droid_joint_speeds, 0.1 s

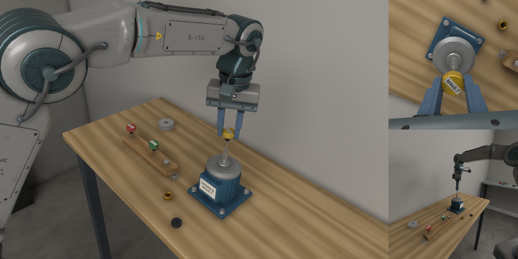R joints 72 25 9 74 -4 80 -41, 289 -500 1069, 1 -2 -100, 37 93 -2, 28. Torso joints 429. Base. Camera -243 -315 1437, 82 -16 -55, -15 -99 5

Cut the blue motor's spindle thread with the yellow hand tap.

[-0.25, -0.04, -0.36, 0.04, 0.14, -0.03, 2.08, 1.00, 0.000, 0.000, 0.000, 0.00]
